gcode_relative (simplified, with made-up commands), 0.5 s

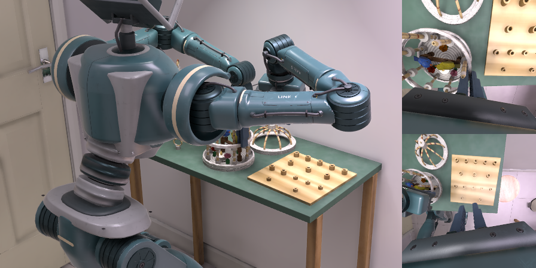R 351 -225 208, 22 6 -97, 26 -97 0, 18. L 370 -68 87, 1 0 -100, -25 -97 0, 5. Base. Camera -906 -1119 864, 66 63 -41, 68 -73 -4

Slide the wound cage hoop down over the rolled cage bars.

T2 G91 G1 X0.0 Y0.1 Z-0.4 A0.0 B0.0 C0.0 S15.5
